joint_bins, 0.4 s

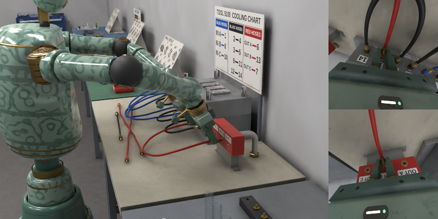R joints 102 48 -119 89 -122 56 -144, 598 -318 90, 43 -1 -90, 0 100 -1, 14. L joints 91 0 -111 64 -124 60 -118, 599 -52 63, 42 -17 -89, 0 98 -19, 14. Torso joints 357. Base. Camera 129 -1578 656, 22 92 -32, 97 -24 -4

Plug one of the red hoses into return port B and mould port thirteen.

121 114 133 98 146 124 109 1 120 116 133 89 146 124 96 0 128 128 128 128
